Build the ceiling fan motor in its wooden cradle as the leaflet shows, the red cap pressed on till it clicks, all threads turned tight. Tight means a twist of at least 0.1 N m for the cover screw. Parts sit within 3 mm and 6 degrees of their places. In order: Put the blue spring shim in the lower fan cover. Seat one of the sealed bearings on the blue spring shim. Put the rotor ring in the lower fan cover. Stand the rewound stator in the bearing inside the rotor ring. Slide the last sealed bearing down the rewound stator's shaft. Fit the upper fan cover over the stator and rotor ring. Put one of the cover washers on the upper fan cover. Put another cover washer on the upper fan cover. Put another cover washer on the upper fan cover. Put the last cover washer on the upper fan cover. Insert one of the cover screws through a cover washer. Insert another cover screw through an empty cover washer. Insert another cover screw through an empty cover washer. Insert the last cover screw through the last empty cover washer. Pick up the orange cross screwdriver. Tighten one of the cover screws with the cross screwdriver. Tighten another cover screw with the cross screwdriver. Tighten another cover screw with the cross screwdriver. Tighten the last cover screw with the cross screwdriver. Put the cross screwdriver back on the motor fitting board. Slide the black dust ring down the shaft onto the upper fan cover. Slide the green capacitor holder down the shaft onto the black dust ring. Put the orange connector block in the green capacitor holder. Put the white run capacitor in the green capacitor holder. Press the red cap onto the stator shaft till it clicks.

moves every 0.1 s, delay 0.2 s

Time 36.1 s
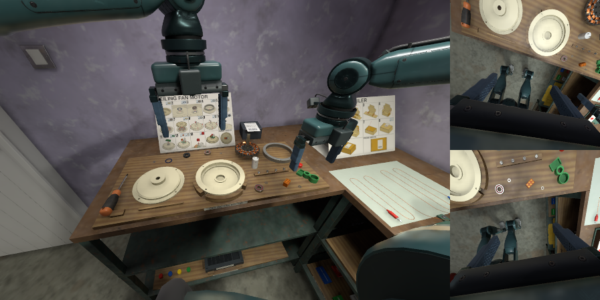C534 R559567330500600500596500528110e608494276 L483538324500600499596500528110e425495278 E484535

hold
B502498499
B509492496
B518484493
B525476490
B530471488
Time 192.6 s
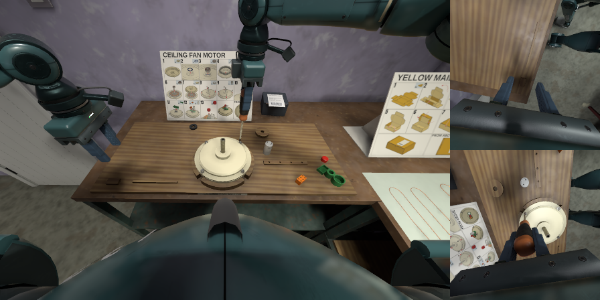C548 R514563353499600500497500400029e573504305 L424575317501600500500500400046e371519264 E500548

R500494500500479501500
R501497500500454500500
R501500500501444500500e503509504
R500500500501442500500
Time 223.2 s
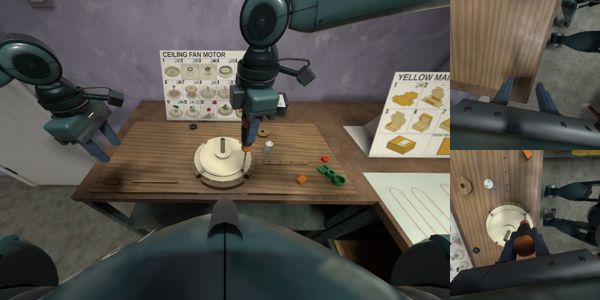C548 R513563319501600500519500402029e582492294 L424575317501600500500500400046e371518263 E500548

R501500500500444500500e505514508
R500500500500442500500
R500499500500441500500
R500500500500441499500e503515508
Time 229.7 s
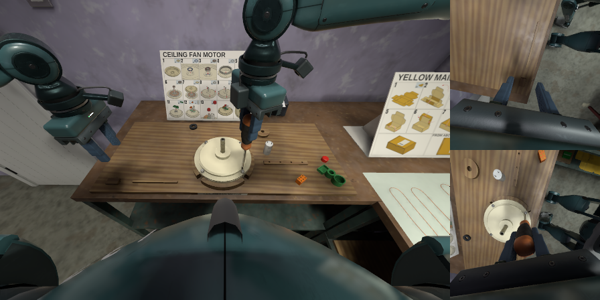C548 R513562319499600500552501415029e585498297 L424575317501600500500500400046e371518263 E500548

R500500500500441500500e501514507
R500500500500441500500
R500500500501441500500
R500500500501441500500e500512505
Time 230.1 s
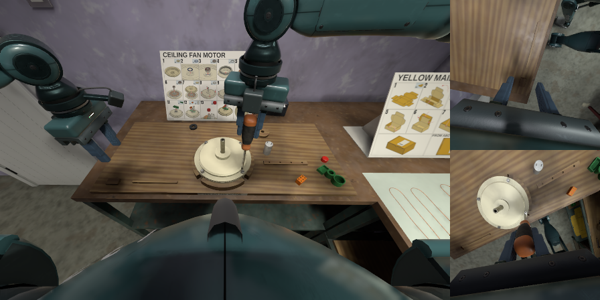C548 R513562319499600499599501485029e586504300 L424575317501600500500500400046e371518263 E500548

R500500500500441500500
R500500500500441499500e499510505
R500500500500441500500
R499500500500441500500
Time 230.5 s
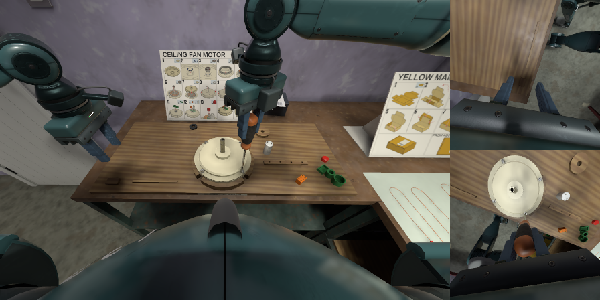C548 R513561319500600499575501567029e587509303 L424575317501600500500500400046e371518263 E500548

R500500500500441500500e499510504
R500500500501441500500
R500500500501441500500
R500500500500441500500e499509503
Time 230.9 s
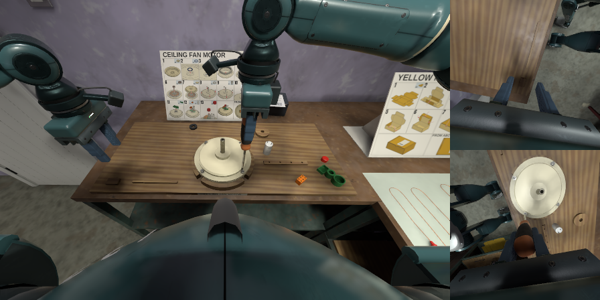C548 R513562319501600499496501600029e586515305 L424575317501600500500500400046e371518263 E500548

R500500500500441500500
R500500500500441500500
R500500499500441500500e500507502
R500500500500441500500
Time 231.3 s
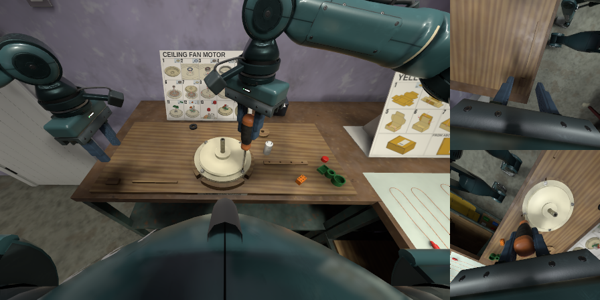C548 R513561320501600500421501561029e586519306 L424575317501600500500500400046e371518263 E500548

R500500500501441500500e501501500
R500500500500441500500e501497499
R501499500500441500500
R501500500500441501500e500506501
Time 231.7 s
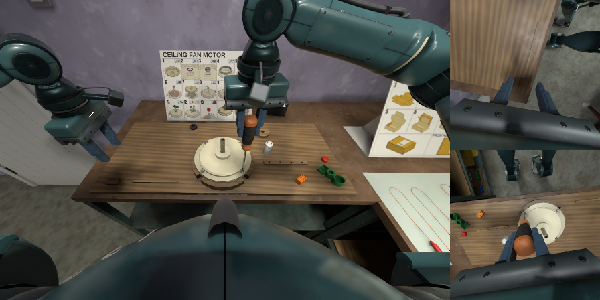C548 R513562319501600501403501477029e585521307 L424575317501600500500500400046e371518263 E500548

R500500500500444500500
R500500500500465500500
hold
R500500500500498500500
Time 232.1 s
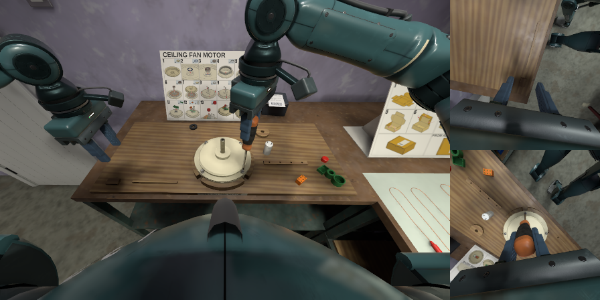C548 R513562319500600501454501411029e586523308 L424575317501600500500500400046e371518263 E500548

hold
hold
R500506500
R500511500500504500500
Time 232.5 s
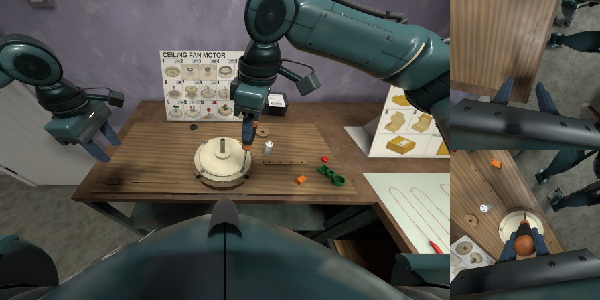C548 R513562319500600501464501407029e586524308 L424575317501600500500500400046e371518263 E500548

R500508500500524500500
R500504501500547500500e502494498
R500504501500558500500e500492498
R500504501500560500500e501493498
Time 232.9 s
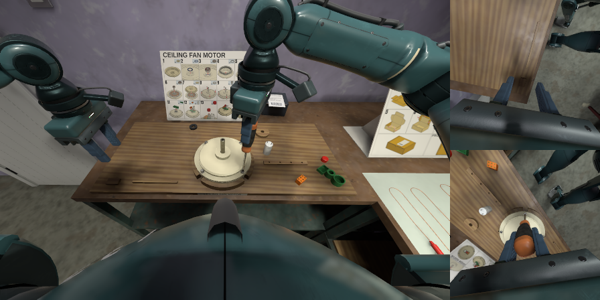C548 R513564319500600501451501413029e586525308 L424575317501600500500500400046e371519264 E500548

R500504500500559500500e501493498
R500504500500560500500e502491497
R500504500500560501500e502492497
R499504501499560501500e502492497
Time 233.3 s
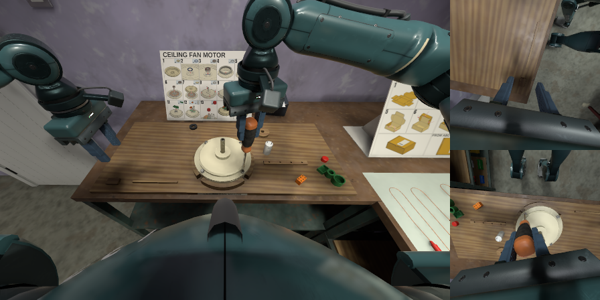C548 R513564320501600500402501480029e586521307 L424575317501600500500500400046e371518264 E500548

R499504501499560501500
R499504500500560501500
R499504500500560501500
R499504500500559501500e502491496
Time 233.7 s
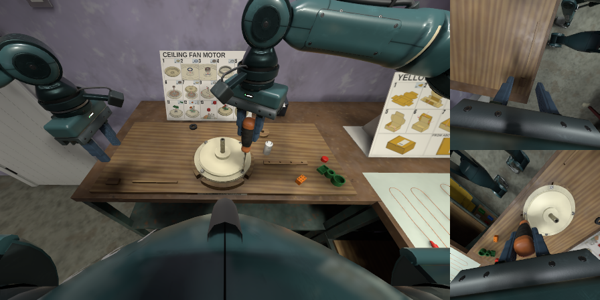C548 R513564320501600500422501563029e586516306 L424575317501600500500500400046e371518264 E500548

R499504500500560501500e502489495
R499504500500560501500e502489495
R499504500500560502500e502492496
R499504501500560502500e502490495
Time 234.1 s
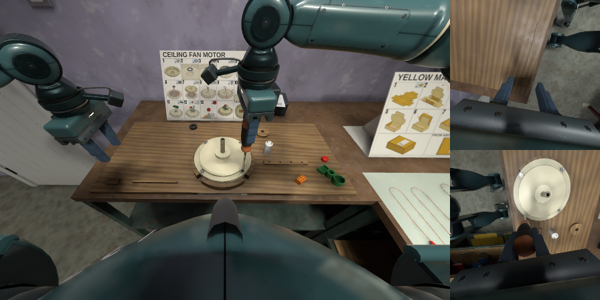C548 R513564320501600499499501600029e586512304 L424575317501600500500500400046e371518264 E500548

R498504501500560501500
R498504500500559501500
R498504500501560501500
R499504501501560502500e500487493
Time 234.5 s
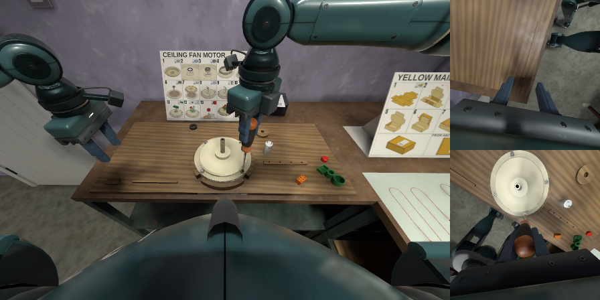C548 R514564320501600499577500564029e586507302 L424575317501600500500500400046e371518264 E500548

R498504501501560502500e499485492
R498504501501560501500e498486493
R498504501501560501500e497486493
R499504501501560501500e497486493
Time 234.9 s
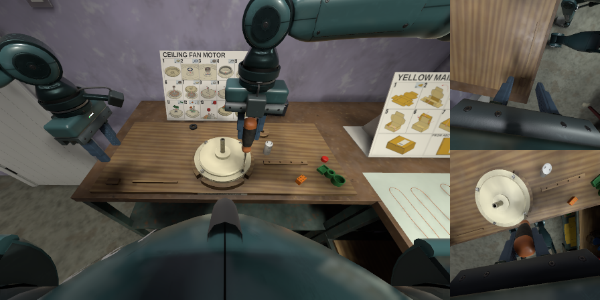C548 R513564319500600499598500482029e585501300 L424575317501600500500500400046e371518264 E500548

R499504501501560501500e496486492
R499503501501556501500e495486492
R499498501501535501500
R499492500501509501500
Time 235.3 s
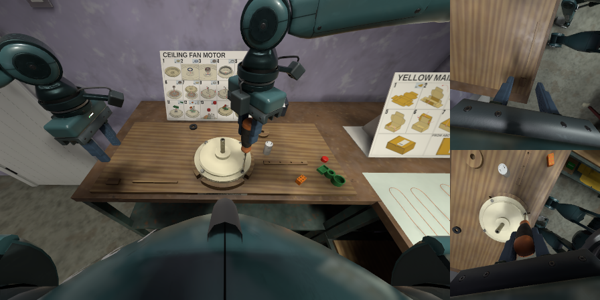C548 R513564319501600500548500412029e583495297 L424575317501600500500500400046e371518264 E500548

R499492500501478501500
R500496500500454500500e506511506
R501500500500444500500e505514508
R501500501500442500500
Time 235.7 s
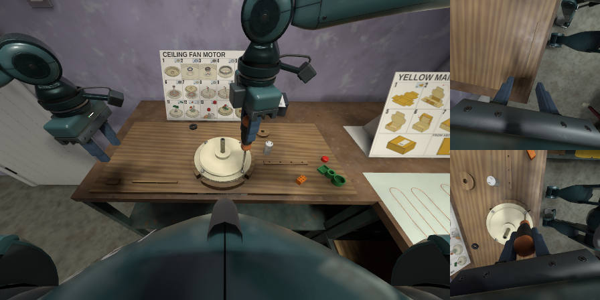C548 R513562319500600501534501406029e584493295 L424575317501600500500500400046e371518263 E500548

R501500500500441500500
R500500500500441500500e503514507
R500500501501441500500
R500500500501441500500
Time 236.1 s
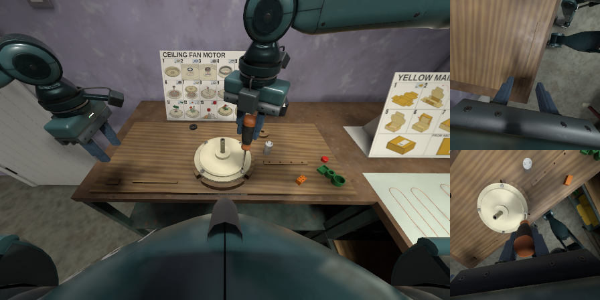C548 R513562319499600500593501464029e586501299 L424575317501600500500500400046e371518263 E500548

R501500500500441500500e501513506
R501500500500441499500
R500500501501441500500
R499500500501441500500e500511505
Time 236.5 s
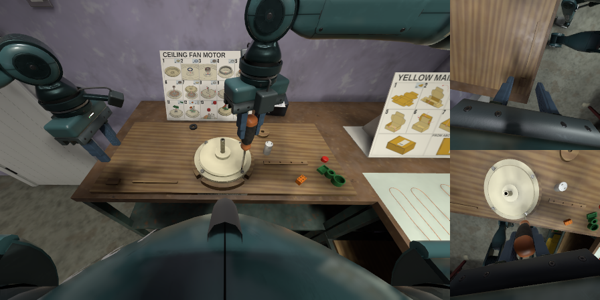C548 R513562319499600499587501548029e587506301 L424575317501600500500500400046e371518263 E500548

R500500500500441500500
R500500500500441500500e499510504
R500500501501441500500
R500500500501441500500
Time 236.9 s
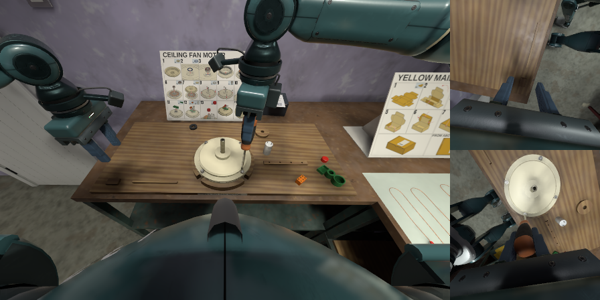C548 R513562319500600499518501598029e587512304 L424575317501600500500500400046e371518263 E500548

R500500499500441500500e498510504
R500500500500440500500
R500500500501441500500e498508503
R499500500501441500500
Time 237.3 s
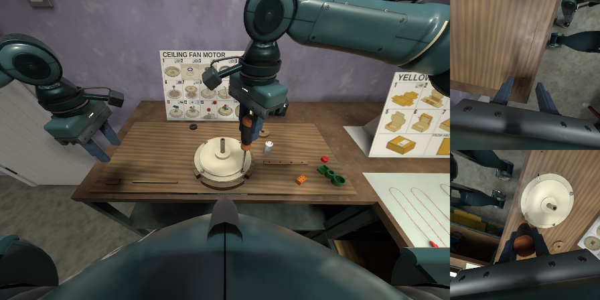C548 R513562319500600499436501577029e586516306 L424575317501600500500500400046e371518263 E500548

R500500500501441500500
R500500500500441500500e500508502
R500500500500441500500
R500500500500441500500
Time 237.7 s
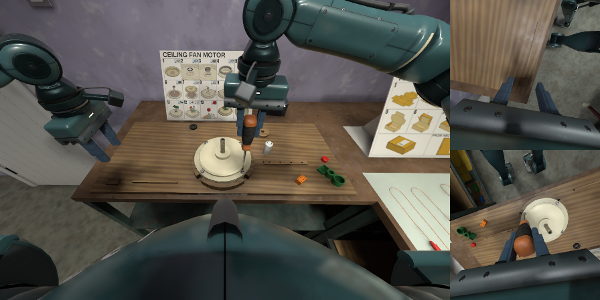C548 R513562319501600500400501499029e586521307 L424575317501600500500500400046e371518263 E500548

R500500500500441500500e499508502
R500500500501445500500
R500500500501465500500
R500500499500487500500
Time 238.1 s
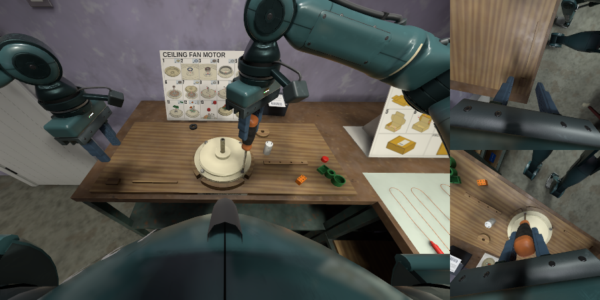C548 R513562319500600500437500422029e585524308 L424575317501600500500500400046e371518263 E500548

hold
hold
R500506500500500500500
R500511500500504500500
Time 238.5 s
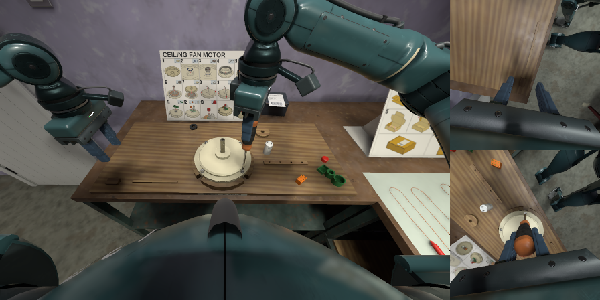C548 R513562319500600501464501407029e585526308 L424575317501600500500500400046e371518263 E500548

R500508500500524500500e502499499
R500505501500546500500e502493498
R500505501499557500500
R500505501499560500500
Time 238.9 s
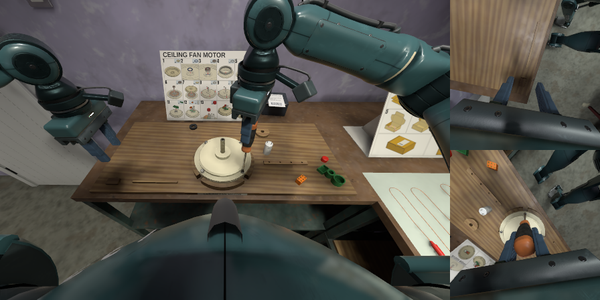C548 R513564319500600501451501413029e585526308 L424575317501600500500500400046e371518264 E500548

R500505500500560500500
R499505500500560500500e502493498
R499505501499559500500e503490497
R499505501499560501500
